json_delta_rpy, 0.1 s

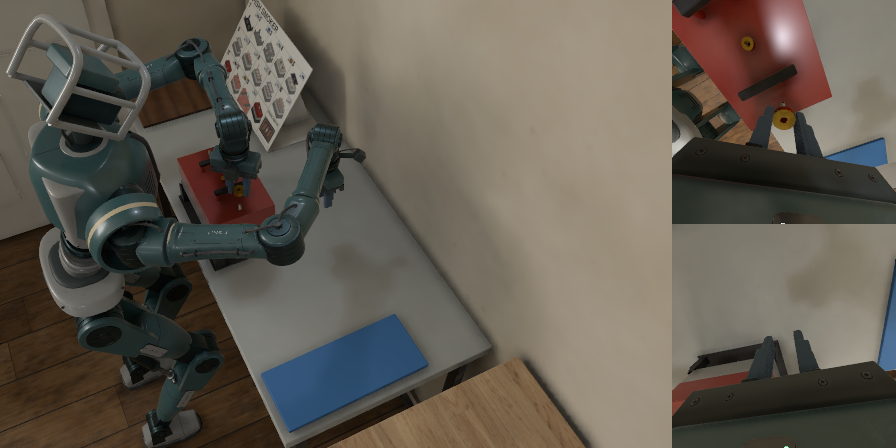R 522 -175 996, 0 0 -100, -1 -100 0, 28. L 332 -85 1028, 0 0 -100, 77 -64 0, 29. Base. Camera -24 -1195 2319, 31 55 -78, 89 -46 3

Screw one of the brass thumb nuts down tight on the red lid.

{"left": {"position": {"x": -0.4, "y": -0.5, "z": -3.6}, "grip": 0.00}}
